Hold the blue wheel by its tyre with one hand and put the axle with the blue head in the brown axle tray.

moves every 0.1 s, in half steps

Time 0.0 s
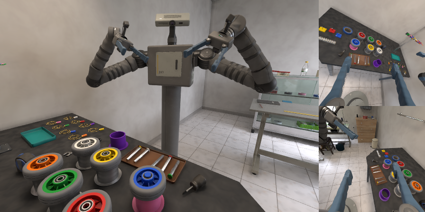C517 R474494431557547433435477428124e390529495 L539500400430557457431461561124e638526436

R500500500500500500460 L500500500500500500492
R501506492502502500460 L497508492498500498500
R504516478504502500460 L490520481496502496500
R507534451506504499500 L478544460493504495500
R510554423508506499500 L468570439491506495500
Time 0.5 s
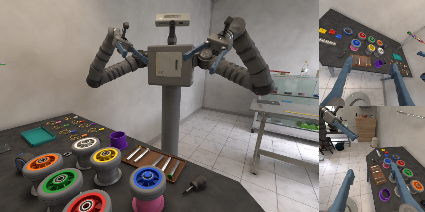C517 R474497426556549433433479428100e391530494 L537504396430557457432464563116e636529435

R512568402510508499460 L458588422489506493500e424598500
R513576392510508499473 L455598414487506491500e412604505
R513578390510508497500 L455600412487506491500e408598509
R511578388510510497500 L455602410487506491500e409590517
R511578388510510499500 L457602410487506491500e411582519
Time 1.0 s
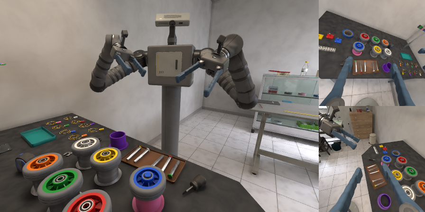C517 R477513404554553435429486431060e398536488 L527524378431557456434473570116e619549436

R511578386510510499500 L457602410487506491500e412572521
R513580388510510499500 L457602410487506491500
R513580388510510499500 L455602410485504491500
R513578388510510499500e560520456 L454602408485504491500
R513578388510510499500 L453602410485504491500
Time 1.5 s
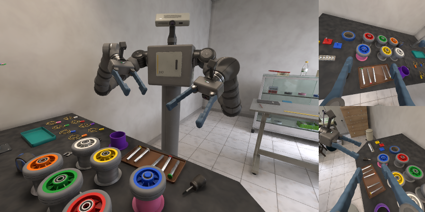C517 R480529380550558436425492434060e409540479 L518545359432558455436484575116e601561439

R515580390510510499500 L451600411487506491500e426524503
R517580390510510499500 L449598411487506491500e428514499
R520576397508508499500e558496454 L447590417485506491500e448500487
R521568409508508499500e548484457 L446580427485506491500e516462462
R521556430508508499500e539482464 L454562442485504491500e565432445
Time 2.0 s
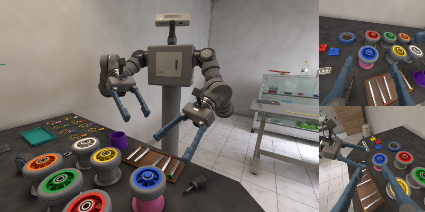C517 R484545359548563438422498438060e422541469 L506564342433558454440495580116e590562437

R517540450508508499500 L471544457487502493500e579420442
R511524469 L487530473e558438458
R505512485502504500500 L497516486496500498500
hold
R502500498500502500500 L502500498
